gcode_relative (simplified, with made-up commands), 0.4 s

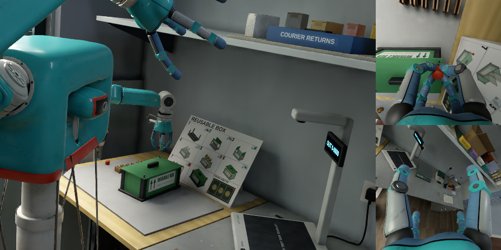R 409 -304 695, 75 51 -43, 54 -84 -4, 126, tips 0 -73 123, 72 0 123, 0 72 123, -72 0 123. L 200 707 152, 0 0 -100, -27 96 0, 12, tips 0 12 122, 13 0 122, 0 -14 122, -12 0 122. Base. Camera 486 -1010 730, -10 96 -26, 98 14 12

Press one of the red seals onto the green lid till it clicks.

T2 G91 G1 X0.4 Y0.0 Z-18.4 A0.0 B0.0 C0.0 S0.0
